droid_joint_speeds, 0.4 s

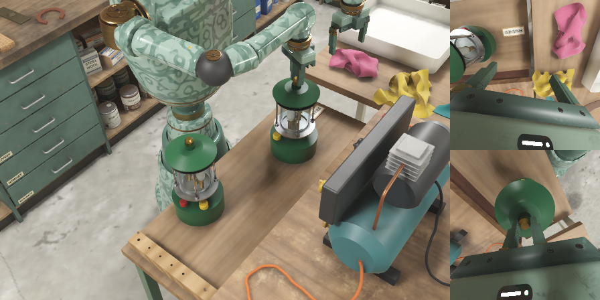R joints 89 -1 -84 83 -135 117 158, 426 75 299, 0 1 -100, -91 41 0, 24. L joints 109 57 -107 104 127 -100 57, 461 305 308, 1 0 -100, 33 94 0, 110. Torso joints 390. Base. Camera 1049 -919 1209, -48 50 -72, 77 64 -6

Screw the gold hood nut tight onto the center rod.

[0.02, -0.01, 0.00, 0.00, -0.01, 0.00, 0.01, 0.65, 0.00, 0.00, 0.00, 0.00, 0.00, 0.00, 0.00, 0.00, 0.000, 0.000, 0.000, 0.000]
